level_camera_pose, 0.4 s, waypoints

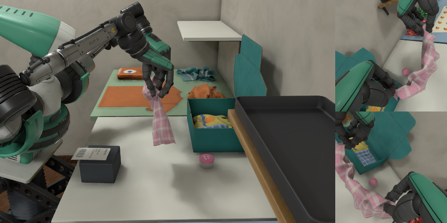R -29 307 858, 0 100 0, 91 0 41, 1, tips 15 33 124, 21 49 125, 6 50 126, -13 47 122, -28 49 109. L -37 306 1036, 0 100 1, -87 0 50, 0, tips 13 -47 121, 21 -52 126, 4 -53 126, -12 -47 121, -28 -49 110. Base. Camera 1418, 0 40 92, 100 0 0
R493577465500600500591500541001t500500500i500500500m500500500r500500500l500500500 L491576509500600501413500550000t500500500i500500500m500500500r500500500l500500500 B500500500

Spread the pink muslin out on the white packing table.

R493577464500600500591500542000t505538481i497477488m499487492 L491577509500600501414500551000t507473484i498522489m501513493r500498500
